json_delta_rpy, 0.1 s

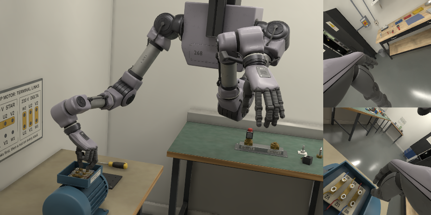R 426 -362 254, 11 -4 -99, -24 97 -6, 13, tips 15 33 125, 22 61 125, 5 61 125, -11 40 66, -27 37 59. L 565 263 599, 0 0 -100, -80 -61 0, 96, tips 15 12 123, 26 -105 124, 5 -106 125, -16 -106 122, -40 -102 103. Base. Camera 1638 436 883, -89 -37 -26, -40 91 7

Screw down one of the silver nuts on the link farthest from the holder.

{"right": {"position": {"x": -1.3, "y": -0.4, "z": -5.1}, "rotation": {"roll": 0.9, "pitch": 1.9, "yaw": 1.4}}}
